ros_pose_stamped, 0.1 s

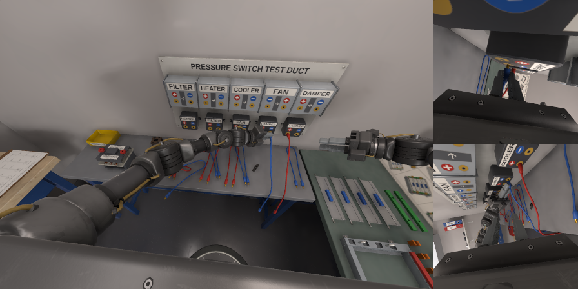R 534 -365 1116, 42 80 -43, -1 -47 -88, 28. L 672 -208 1006, 44 -84 -31, 0 -34 94, 12. Base. Head 6 49. Camera 127 7 1533, 66 7 -75, 10 -100 0
right_pose: {position: {x: 0.5343, y: -0.3646, z: 1.1164}, orientation: {x: -0.837, y: 0.115, z: -0.184, w: 0.502}}
right_gripper: {position: 0.0277}
left_pose: {position: {x: 0.6724, y: -0.2081, z: 1.0063}, orientation: {x: 0.798, y: 0.131, z: 0.186, w: 0.558}}
left_gripper: {position: 0.0118}
base: {forward: 0.0000, left: 0.0000, turn_left: 0.000}
head: {pan: 0.099, tilt: 0.850}

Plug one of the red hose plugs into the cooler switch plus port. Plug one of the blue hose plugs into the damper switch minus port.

right_pose: {position: {x: 0.5353, y: -0.3645, z: 1.1159}, orientation: {x: -0.837, y: 0.115, z: -0.184, w: 0.502}}
left_pose: {position: {x: 0.6783, y: -0.2071, z: 1.0073}, orientation: {x: 0.796, y: 0.134, z: 0.190, w: 0.558}}
left_gripper: {position: 0.0000}
base: {forward: -0.0001, left: 0.0000, turn_left: 0.000}
